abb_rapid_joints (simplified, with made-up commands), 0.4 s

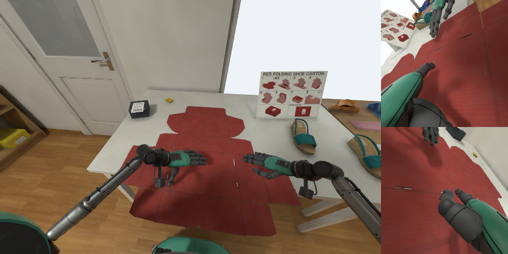R joints -3 43 -2 104 72 -61 -47, 422 -273 800, 4 7 -100, 63 77 8, 43, tips 54 91 68, 27 146 94, 4 152 103, -18 146 97, -39 125 83. L joints 8 33 -28 114 51 -61 -30, 394 76 809, 5 -8 -100, -47 88 -9, 96, tips 47 33 109, 27 -143 97, 5 -153 103, -18 -145 97, -39 -123 85. Torso joints 296. Base. Head 7 39. Camera 117 10 1356, 72 10 -69, 12 -99 -1
T_ROB_R: MoveAbsJ [-3.2,43.2,-2.3,103.9,71.9,-60.8,-47.2], v10, fine, tool0;
T_ROB_R: g_MoveTo 43.3;
T_ROB_R: Set_thumb [54.5,91.0,68.0];
T_ROB_R: Set_index [26.9,146.1,94.0];
T_ROB_R: Set_middle [4.2,152.5,102.8];
T_ROB_R: Set_ring [-17.5,145.7,97.0];
T_ROB_R: Set_little [-39.2,124.9,83.0];
T_ROB_L: MoveAbsJ [7.9,33.3,-27.6,113.8,51.3,-61.1,-29.9], v10, fine, tool0;
T_ROB_L: g_MoveTo 96.0;
T_ROB_L: Set_thumb [46.6,32.7,109.3];
T_ROB_L: Set_index [26.7,-142.8,97.3];
T_ROB_L: Set_middle [4.8,-152.8,102.6];
T_ROB_L: Set_ring [-17.8,-144.8,97.2];
T_ROB_L: Set_little [-38.7,-122.9,84.8];
Set_torso [295.6];
Set_base [0.0,0.0,0.0];
Set_head [7.1,39.2];

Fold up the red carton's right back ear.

T_ROB_R: MoveAbsJ [17.4,43.2,-7.7,78.9,79.5,-70.6,-64.7], v300, fine, tool0;
T_ROB_R: g_MoveTo 41.6;
T_ROB_R: Set_thumb [56.7,91.0,69.0];
T_ROB_R: Set_index [26.8,143.4,96.5];
T_ROB_R: Set_middle [4.1,153.0,101.6];
T_ROB_R: Set_ring [-17.7,147.5,94.5];
T_ROB_R: Set_little [-39.3,125.1,83.2];
T_ROB_L: MoveAbsJ [8.3,30.7,-30.2,106.3,53.5,-55.2,-37.4], v100, fine, tool0;
T_ROB_L: Set_thumb [46.6,32.6,109.3];
T_ROB_L: Set_index [27.2,-142.7,97.2];
T_ROB_L: Set_middle [4.6,-152.9,102.4];
T_ROB_L: Set_ring [-17.8,-145.0,97.1];
T_ROB_L: Set_little [-39.0,-123.5,84.3];
Set_torso [296.4];
Set_base [0.0,0.1,0.0];
